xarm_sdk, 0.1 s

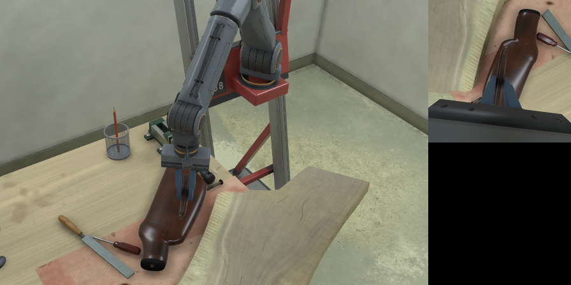R 371 -530 97, -2 -1 -100, -64 -77 2, 21. Camera 1248 -1094 1141, -62 47 -63, 58 82 4
arm.set_servo_cartesian([371.5, -529.8, 96.8, 179.1, 0.5, -39.6])
arm.set_gripper_position(139)

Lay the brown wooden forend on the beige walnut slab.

arm.set_servo_cartesian([421.0, -505.1, 96.7, 179.1, 0.5, -47.1])
arm.set_gripper_position(123)
